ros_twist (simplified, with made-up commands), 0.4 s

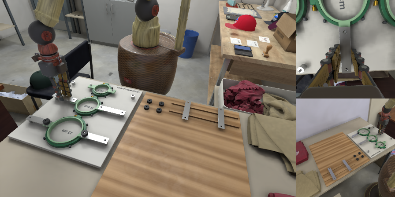R 572 -45 57, 0 0 -100, 94 34 0, 25. Base. Camera 832 615 559, -62 -45 -64, -61 79 4

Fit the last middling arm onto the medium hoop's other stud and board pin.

twist: {linear: {x: -0.001, y: 0.001, z: -0.007}, angular: {x: 0.00, y: 0.00, z: 0.00}}
gripper: {position: 0.000}
cmd_vel: {linear: {x: 0.000, y: 0.000}, angular: {z: 0.000}}
